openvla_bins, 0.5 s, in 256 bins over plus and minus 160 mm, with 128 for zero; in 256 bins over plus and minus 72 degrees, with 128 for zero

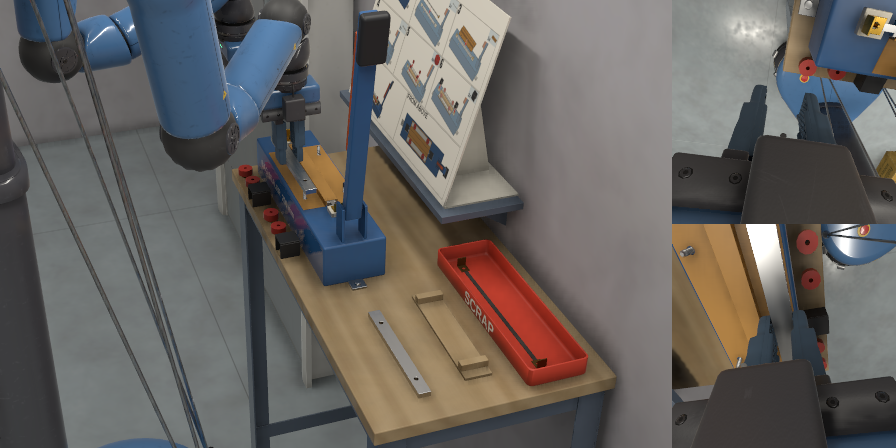R -75 -114 1795, 1 85 53, -95 18 -27, 17. L -167 -210 1928, 0 85 53, 31 50 -81, 32. Base. Camera 974, 0 -85 -53

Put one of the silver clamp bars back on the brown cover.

127 128 139 128 128 129 21 127 128 129 128 127 128 85 128 128 128
